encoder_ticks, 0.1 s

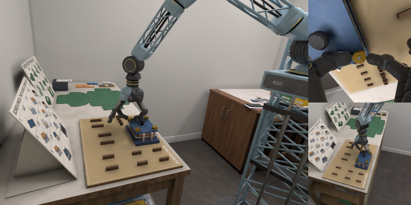R joints 39 59 -8 89 13 33 -16, 580 -512 74, 0 0 -100, 78 -62 0, 26, tips 0 -27 157, 30 98 175, 0 23 160, -30 98 174. Torso joints 715. Camera 1022 240 472, -58 -75 -32, -81 58 9
2491,2717,1956,3065,2195,2419,1871,26,0,-27,157,30,98,175,0,23,160,-30,98,174,715

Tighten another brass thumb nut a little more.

2491,2717,1956,3066,2195,2419,1871,36,0,-30,157,30,117,163,0,28,160,-30,119,162,715
